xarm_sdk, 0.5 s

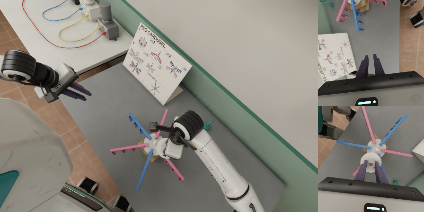R 403 -205 215, 2 3 -100, 99 12 2, 29. L 439 196 250, 38 -20 -90, -83 37 -43, 19. Base. Camera 209 -156 832, 50 8 -86, 40 -90 14
right.set_servo_cartesian([403.2, -204.9, 215.1, 178.9, -1.5, 97.2])
right.set_gripper_position(192)
left.set_servo_cartesian([438.6, 196.1, 250.5, -154.7, -1.7, -115.0])
left.set_gripper_position(125)
base.move(0.0, 0.0, 0.0)

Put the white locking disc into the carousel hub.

right.set_servo_cartesian([418.1, -154.3, 192.2, 178.5, -2.2, 100.8])
right.set_gripper_position(2)
left.set_servo_cartesian([438.2, 196.0, 250.6, -154.7, -1.8, -115.0])
